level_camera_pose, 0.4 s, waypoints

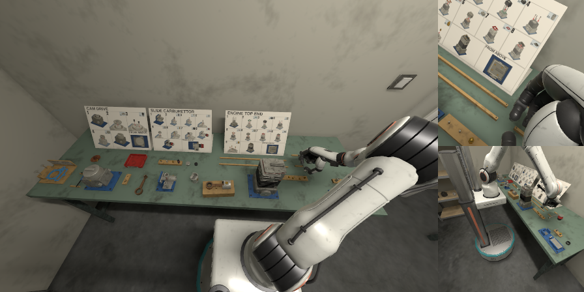R 491 727 463, -26 97 -3, -18 -2 98, 8, tips 24 46 154, 25 88 156, 9 62 106, -14 57 94, -30 56 84. Base. Head 3 49. Camera 1634, 0 76 65, 100 0 0
R623682366474597497482498598008t500500500i500500500m500500500r500500500l500500500 B500500500 E500500

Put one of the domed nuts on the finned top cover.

R637699362498600506472494596008i500499500
